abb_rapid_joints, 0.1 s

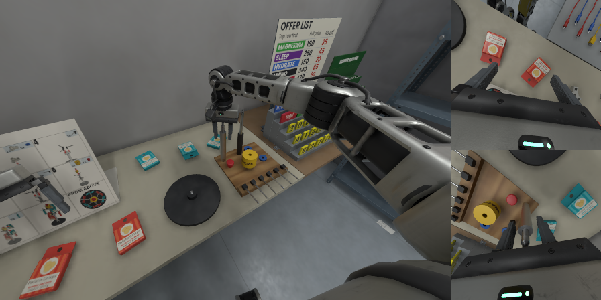R joints 87 20 -88 60 -93 90 -115, 571 -140 147, 0 0 -100, 43 90 -1, 43. L joints 91 72 -96 98 -69 99 -123, 353 346 162, -36 -21 -91, -50 87 0, 110. Torso joints 440. Base. Head -16 43. Camera 120 -23 499, 71 -20 -68, -27 -96 0
T_ROB_R: MoveAbsJ [87.2,20.2,-88.3,59.5,-92.8,89.6,-115.1], vmax, fine, tool0;
T_ROB_R: g_MoveTo 43.5;
T_ROB_L: MoveAbsJ [91.5,71.8,-96.0,97.8,-69.3,99.3,-123.3], vmax, fine, tool0;
T_ROB_L: g_MoveTo 110.0;
Set_torso [440.0];
Set_base [0.0,0.0,0.0];
Set_head [-15.8,42.6];

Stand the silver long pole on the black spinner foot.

T_ROB_R: g_MoveTo 0.0;
Set_base [0.1,0.1,0.0];
